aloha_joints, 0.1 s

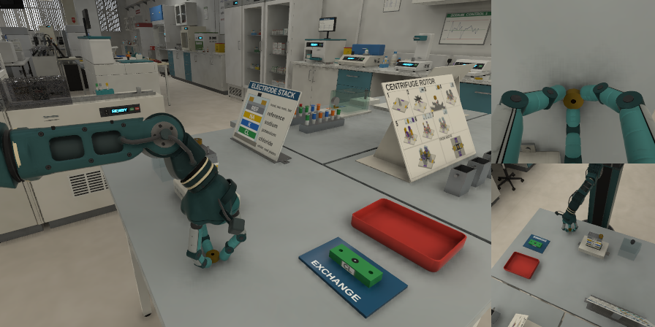R joints -1 8 80 -21 -54 -145, 489 -26 16, 0 1 -100, -89 45 0, 22, tips 0 -20 152, 17 10 151, -17 10 152. Torso joints 835. Base. Camera 343 -419 385, 44 80 -41, 88 -48 0
[-0.012, 0.147, 1.403, -0.369, -0.945, -2.536, 0.15, 0.000, -0.020, 0.152, 0.017, 0.010, 0.151, -0.017, 0.010, 0.152, 0.835, 0.000, 0.000, 0.000]

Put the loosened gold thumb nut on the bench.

[-0.012, 0.148, 1.404, -0.371, -0.949, -2.532, 0.18, 0.000, -0.022, 0.152, 0.019, 0.011, 0.151, -0.019, 0.011, 0.152, 0.835, 0.000, 0.000, 0.000]
